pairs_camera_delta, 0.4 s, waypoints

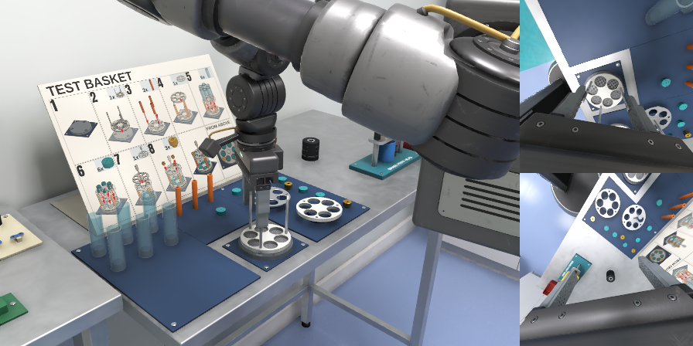R 138 -222 1036, -1 91 41, -99 5 -13, 110. L -8 63 896, -1 91 42, -28 -40 87, 73. Base. Camera 492, 1 -91 -42

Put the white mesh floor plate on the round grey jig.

R: position x=+0 y=+0 z=+0 | L: position x=+0 y=+2 z=+1 rotation rx=+0.1 ry=-0.9 rz=-0.2 grip=+13 | base forward=+1 left=+0 turn_left=+0.0
